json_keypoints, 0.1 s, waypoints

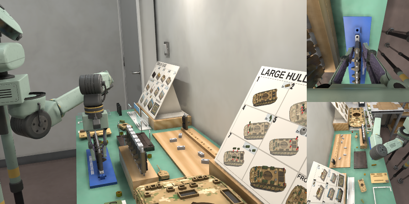R 455 -153 885, 0 0 -100, -100 1 0, 25. Base. Camera 412 -1143 1275, 24 95 -22, 96 -26 -6
{"arm": {"points": [454.9, -153.2, 1004.7, 477.6, -153.5, 884.8, 432.5, -153.2, 884.7]}, "base": [0.0, 0.0, 0.000]}

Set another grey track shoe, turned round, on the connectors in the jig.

{"arm": {"points": [454.9, -153.9, 1005.0, 479.1, -153.7, 885.0, 430.6, -153.4, 885.0]}, "base": [0.0, -0.4, 0.000]}
